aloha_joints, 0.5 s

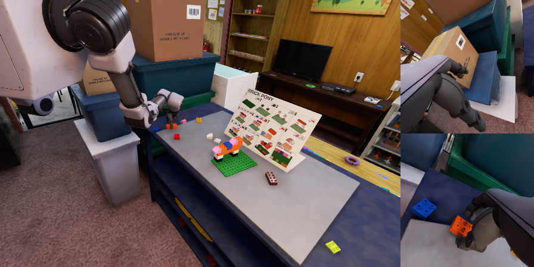R joints 23 -4 65 16 -55 -33, 593 -186 38, 0 0 -100, 88 47 0, 46, tips 15 16 124, 23 77 125, 5 77 125, -11 40 66, -27 38 59. L joints 20 2 131 2 -114 1, 470 275 352, 0 0 -100, -100 0 0, 96, tips 15 12 123, 26 -105 124, 5 -106 125, -16 -106 122, -40 -102 103. Torso joints 700. Base. Camera -405 -526 642, 84 13 -53, 18 -98 5
[0.357, 0.026, 2.280, 0.027, -1.991, 0.018, 1.00, 0.015, 0.012, 0.123, 0.026, -0.105, 0.124, 0.005, -0.106, 0.125, -0.016, -0.106, 0.122, -0.040, -0.102, 0.103, 0.394, -0.066, 1.134, 0.274, -0.961, -0.571, 0.48, 0.015, 0.016, 0.124, 0.023, 0.077, 0.125, 0.005, 0.077, 0.125, -0.011, 0.040, 0.066, -0.027, 0.038, 0.059, 0.700, 0.000, 0.000, 0.000]

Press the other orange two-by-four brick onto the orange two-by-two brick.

[0.357, 0.026, 2.280, 0.028, -1.991, 0.019, 1.00, 0.015, 0.012, 0.123, 0.026, -0.105, 0.124, 0.005, -0.106, 0.125, -0.016, -0.106, 0.122, -0.040, -0.102, 0.103, 0.396, -0.065, 1.112, 0.278, -0.942, -0.578, 0.32, 0.015, 0.022, 0.124, 0.023, 0.067, 0.125, 0.005, 0.067, 0.125, -0.012, 0.040, 0.066, -0.027, 0.038, 0.059, 0.700, 0.000, 0.000, 0.000]
